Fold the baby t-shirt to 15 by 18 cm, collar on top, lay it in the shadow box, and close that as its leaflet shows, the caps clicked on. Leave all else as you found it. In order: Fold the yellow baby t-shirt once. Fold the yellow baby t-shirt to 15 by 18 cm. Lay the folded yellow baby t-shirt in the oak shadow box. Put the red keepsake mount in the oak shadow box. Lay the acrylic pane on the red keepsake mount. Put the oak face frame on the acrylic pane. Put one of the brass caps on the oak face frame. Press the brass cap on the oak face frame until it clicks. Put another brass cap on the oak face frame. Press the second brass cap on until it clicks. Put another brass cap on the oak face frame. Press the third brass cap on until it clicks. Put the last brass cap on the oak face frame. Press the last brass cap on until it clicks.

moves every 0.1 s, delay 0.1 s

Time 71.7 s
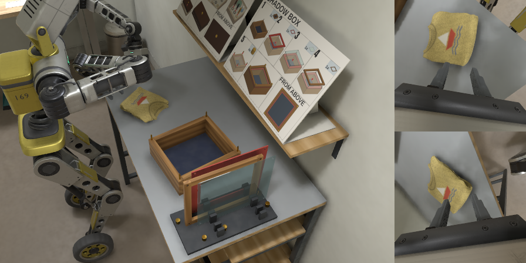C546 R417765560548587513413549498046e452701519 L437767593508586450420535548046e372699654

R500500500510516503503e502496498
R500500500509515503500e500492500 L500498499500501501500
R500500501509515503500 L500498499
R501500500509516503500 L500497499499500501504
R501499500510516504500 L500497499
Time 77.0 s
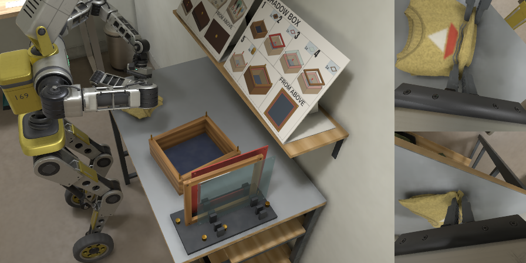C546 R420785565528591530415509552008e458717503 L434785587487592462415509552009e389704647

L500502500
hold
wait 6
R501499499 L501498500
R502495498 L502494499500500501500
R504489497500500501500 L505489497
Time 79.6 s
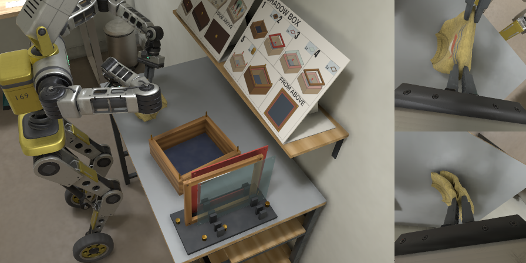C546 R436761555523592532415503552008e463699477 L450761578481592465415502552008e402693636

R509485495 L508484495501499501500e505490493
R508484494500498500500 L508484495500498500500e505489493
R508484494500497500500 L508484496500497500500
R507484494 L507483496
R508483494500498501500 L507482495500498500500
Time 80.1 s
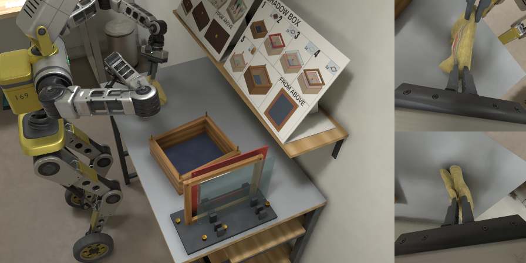C546 R441752552521592534413501549008e462694469 L454752575482592465413501549008e405688632

R507483494500497501500 L507482496500497500500
R507483495e497489486 L507482496500497501500
R507484496500498500500 L506483497500498501500
R507484497500497500500 L504484498500498500500
R507485497 L503484498500497500500
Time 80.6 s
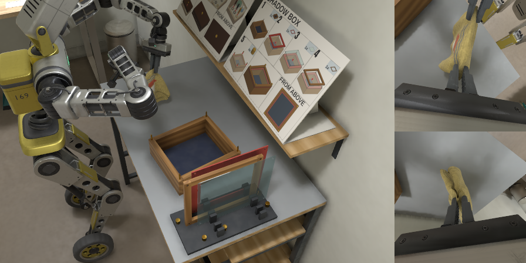C546 R444742549518592535411501545008e460689462 L457742573482592465411500545008e406684630

R507485499500497500500 L502484499501495500500
R508485501500494500500 L501485500501494500500
R507486502500492501500 L501486500500492500500
R507486502500491500500 L501486500499491501500
R507486502500490500500 L501486501499490501500
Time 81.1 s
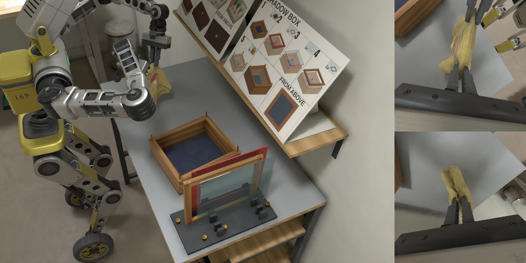C546 R448734549514592537407500536008e459688459 L458734572487592464406500535008e404680630

R508486503500490500500 L501486502500490500500
R508487503500490500500 L500486502500490500500
R508487503500490500500 L500486502500490500500e492488502
R508487503500490500500 L500486503500490500500
R508486504500490500500 L500487504500490500500
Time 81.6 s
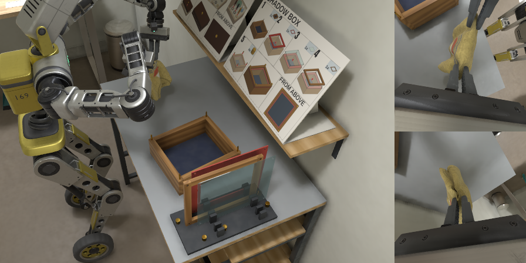C546 R453727550507592539402500517008e459687458 L459726573493592461401500517008e400675632

R508487504500490500500 L500487504500490500500
R508488504500490500500 L500487504500490500500
R509488504500491500500 L500488505500490500500
R509488505500491500500 L500488506500490500500
R508487506500490499500 L500488507500490500500
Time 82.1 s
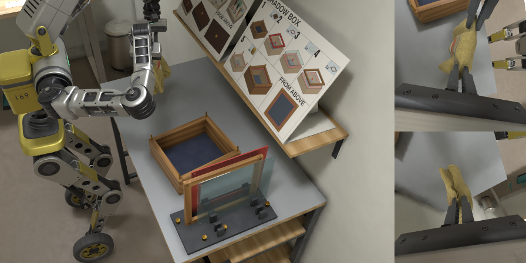C546 R458719552499592539400500499008e460686461 L459719576501592461400500497008e395671634

R509487506500490499500 L499488507500490500500
R509488507500490500500 L499489508500490500500
R509489507500490500500 L499489508500491500500
R509489508500490500500 L499489509500491500500
R509489508500490500500 L499489510500490500500
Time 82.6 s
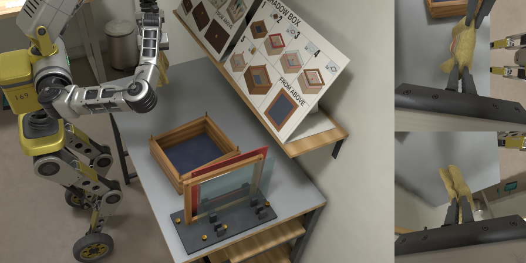C546 R463713556492592538402500479008e461685468 L458712580508592462402500479008e390668636

R508491508500491500500 L499491509500491500500
R507493507500493500500 L499493508500493500500
R505494505500495500500 L499495506500495500500
R504496503500497500500 L499497504500496500500
R502498501
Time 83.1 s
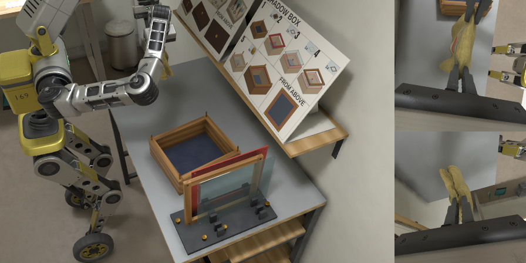C546 R466708560487592537406500466007e461684473 L458708584513592463406500466008e387666638

hold
hold
hold
hold
hold
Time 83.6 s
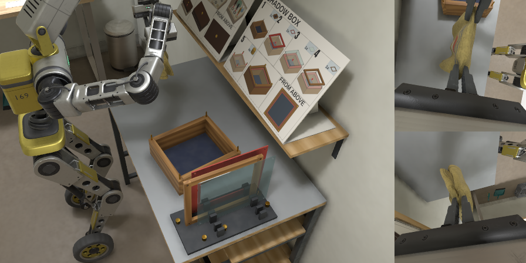C546 R467708560487592537406500466007e461684474 L458708585514592463406500465008e387666638

hold
hold
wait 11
B500500504
B500500510
B500500516
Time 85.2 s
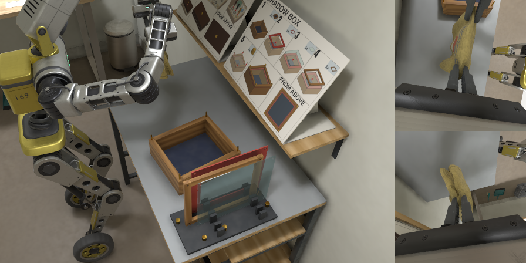C546 R466708561486592537406500465007e462684475 L457708586514592463407500464008e385666638

B500500522
R500500501500499500500 B500500529
B500500536
L499499501 B500500542
B500500547
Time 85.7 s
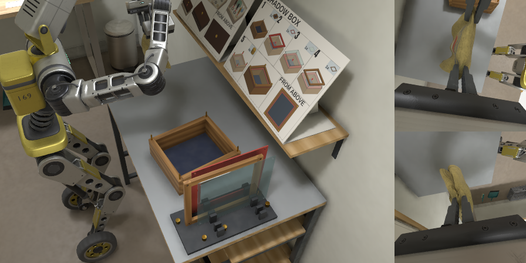C546 R461708574482592534412500453007e467684488 L449708598518592465412500453008e371666641

B500500553
B500500558
R500500501 L500500501 B500500562
B500500566
B500500570
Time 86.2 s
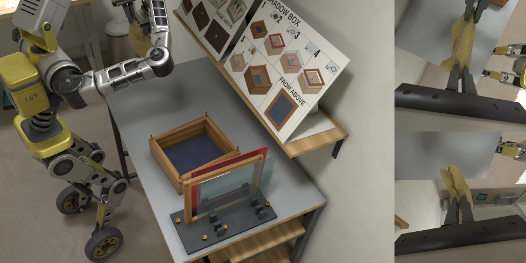C546 R448708597474592529425500434007e473684514 L430708617526592470425500434008e345666641

B500500574
R499500500 L499500500 B500500577
B500500579
B500500580
B500500581
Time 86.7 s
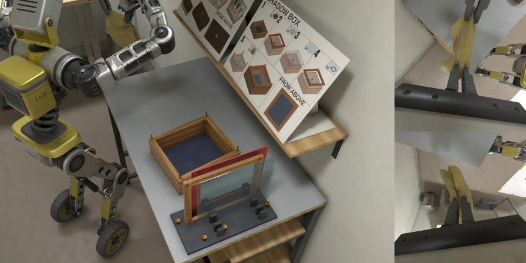C546 R423708620467592520448500415007e471684549 L400708634534592479447500415008e311666632

B500500583
L500500500 B500500583
B500500582
B500500581
B500500580
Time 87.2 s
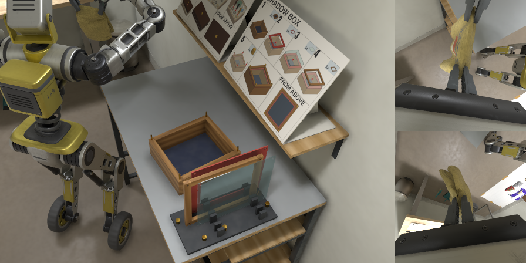C546 R390708636462592509477500403007e458684583 L364708642538592491477500403008e281666612

B500500578
B500500576
B500500573
B500500569
B500500565
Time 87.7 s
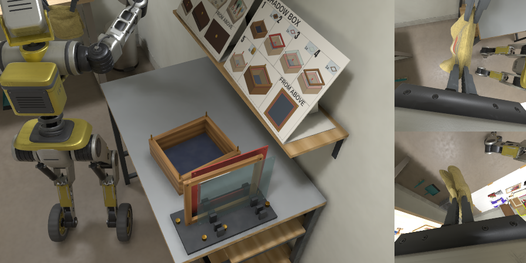C546 R357708640461592498506500400007e438684610 L331708639539592502506500400008e260666586

R501500500 B500500560
B500500556
L501500500 B500500551
B500500545
B500500539
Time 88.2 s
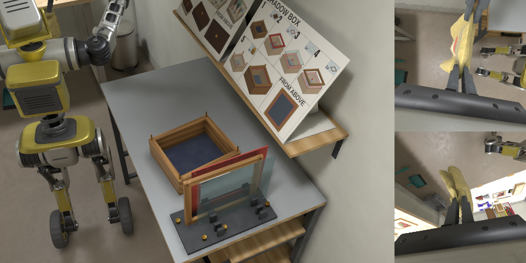C546 R334708638462592490527500404007e419684625 L308708630538592510526500404008e250666564

R501500500 B500500533
B500500527
B500500520
L501500501 B500500514
R501500501 B500500507
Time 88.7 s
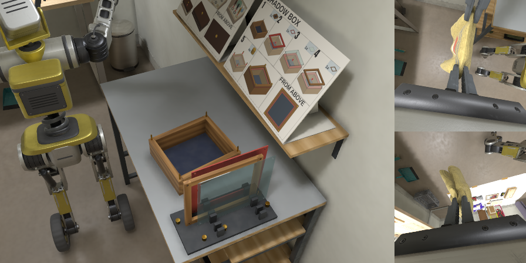C546 R323708635464592486536500407007e409684630 L299708625537592514535500407008e247666554

B498500502
B492500500
B483500500
B474500499
B465500499
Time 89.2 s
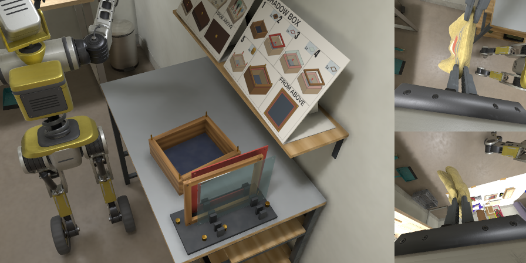C546 R326708629464592486536500407007e412684624 L301708619537592514536500407008e249666547

B457500499
B451500499
B445500499
B440500499
B437500499
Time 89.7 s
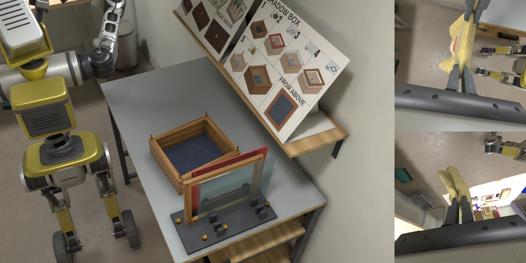C546 R336708602463592486535500407007e422684597 L311708593537592514535500406008e259666521

B434500499
B433500499
B432500499
B433500499
B435500499
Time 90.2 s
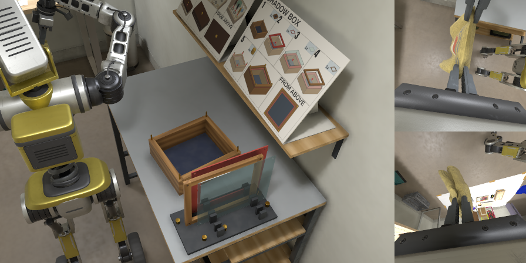C546 R350708567463592486535500406007e436684562 L325708558537592514535500406008e272666487

R500500500 B439500499
R500500500 B443500499
B448500499
B455500499
B462500499
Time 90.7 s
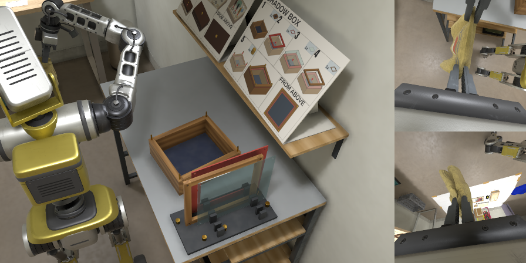C546 R361708538463592487535500406007e447684533 L336708529537592514535500406008e283666458

R500501501500500500500 B470500499
R500500501 B478500499
B487500500
B495500500
R499501501 B500500496
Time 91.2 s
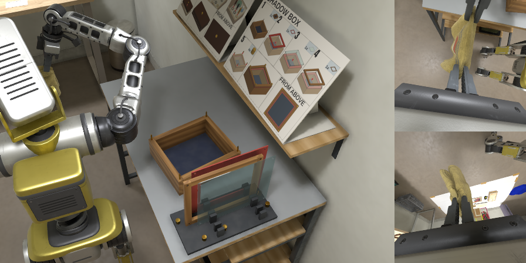C546 R365708528463592487534500406007e451684523 L340708519537592514534500406008e287666448

B501500489
B500500481
B499500473
R501500500 B499500466
L501500501 B500500459
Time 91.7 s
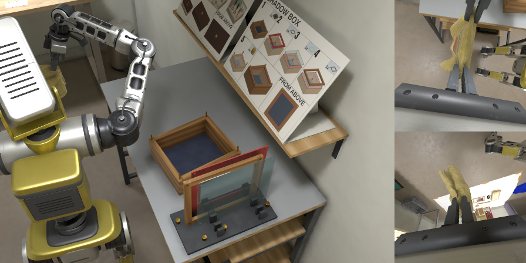C546 R374708531462592490526500404007e459684518 L348708524538592510527500404008e290666458

B500500453
R501500500 B500500447
B500500441
B500500436
B500500432
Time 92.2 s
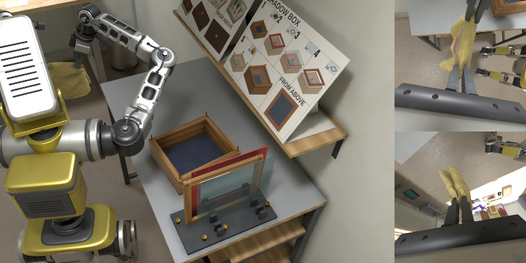C546 R398708534461592498506500400007e479684503 L372708533539592502506500400008e300666480

R501500500 B500500428
B500500425
L501500500500501500500 B500500422
R500500500500501500500 B500500420
B500500419
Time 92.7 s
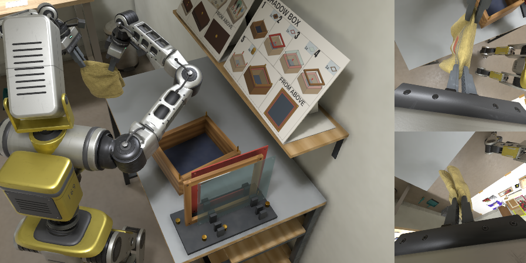C546 R431708529462592510476500403007e500684476 L406708536538592490476500403008e322666506

L500499499 B500500418
B500500419
B500500420
B500500421
B500500423
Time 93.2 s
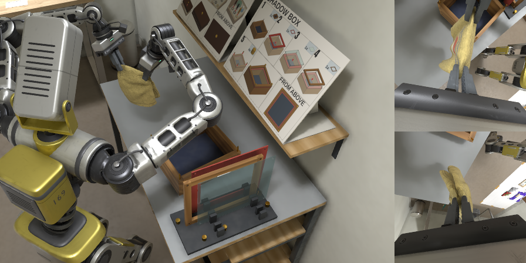C546 R463708513467592521447500415007e512684442 L441708527533592479447500415008e353666525

B500500427
B500500431
B499500435
B500500439
L499500500 B500500445
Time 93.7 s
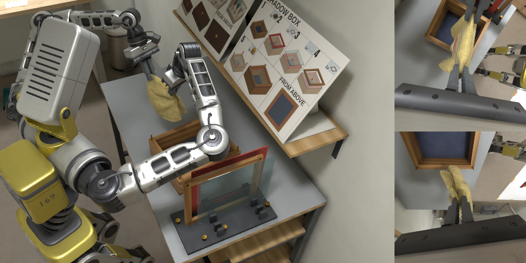C546 R485708492473592529427500432007e513684411 L467708512526592471427500432008e382666533

R500500501 B500500451
B500500457
B500500464
B500500471
L499500501 B500500479
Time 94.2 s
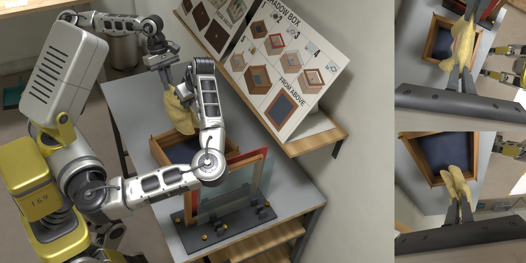C546 R496708478478592533417500444007e510684393 L481708500522592468417500444008e399666535

R499500501 B500500486
B500500493
hold
hold
hold
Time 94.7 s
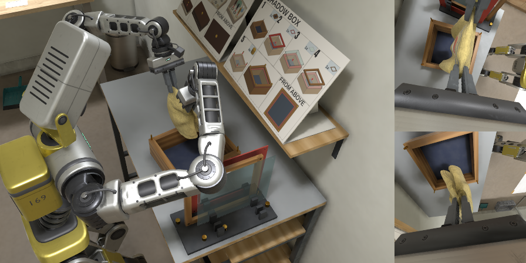C546 R497708476479592533415500447007e510684390 L483708498521592467416500446008e402666535

hold
hold
hold
hold
hold
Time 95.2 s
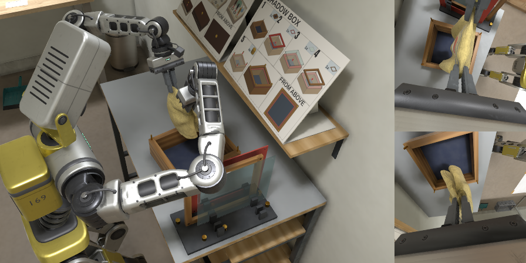C546 R497708476479592533415500447007e510684390 L483708498521592467416500446008e402666535

hold
hold
hold
hold
R503501500501500499500 L503501501501500499500
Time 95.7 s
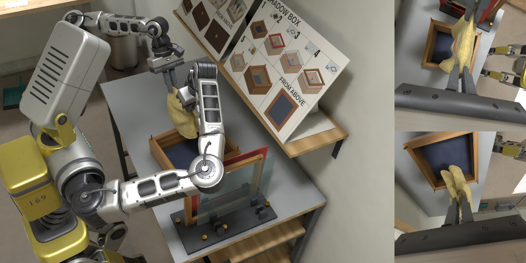C546 R497708476479592533415500447007e510684390 L483708498521592467416500446008e402666535

R507503501502500498500 L507503501502501498500
R511506502502501496500 L511506502502501496500
R513507502503501495500 L514507503503501495500
R514507502504501495500 L514508503504501494500
R514508502503501494500 L514508502504501494500
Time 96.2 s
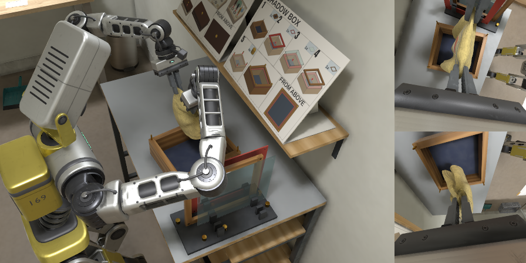C546 R503711477486591538415509448007e510686388 L489711499528592471415509448008e405667534

R512509503503501494500 L512508503503501495500
R511509503504500495500 L512508504503500495500
R511509502504500495500 L511509503504500494500
R510509502503501494500 L510509502504501494500
R508510502503501495500 L509509503503501495500
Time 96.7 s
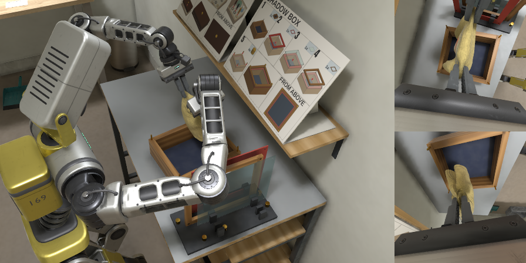C546 R509716478497590544417522449007e511688385 L495716501537590477416521449007e406669534

R508511503503501496500 L508510503502501496500
R507512502502500497500 L507512502502500496500
R506512502501500498500 L505512502502500497500
R505512503501500498500 L505512503502500498500
R505513503502500497500 L505513503502500498500
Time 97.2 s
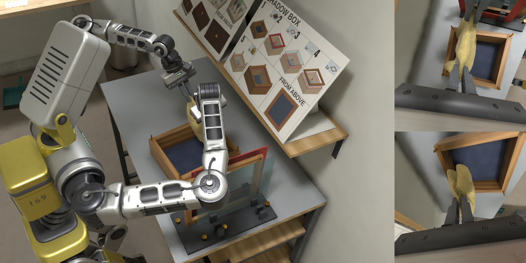C546 R513723479502589546418528451007e512692384 L499722502542588480418528451007e407672535

R504513503 L504514503501500497500e501502501
R504513503501500498500 L504514504501500497500
R505514504502500497500 L504513504502500497500
R505514504 L505513504502500498500
R505512504501500498500 L506512504501500498500
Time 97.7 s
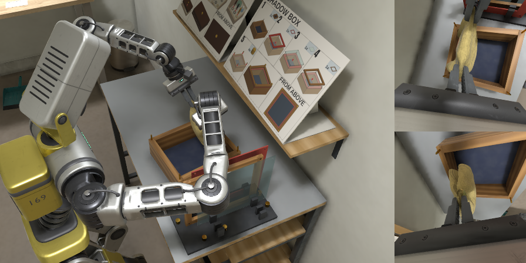C546 R515730481506587549419533451007e512696383 L502730504546587482419533451007e408674536

R506511504501500498500 L506512504501500498500
R507511504501500498500 L506512504501500498500
R507512504 L507511504
R507511505501501499500 L508511505501500499500
R508510505 L508511505501500498500
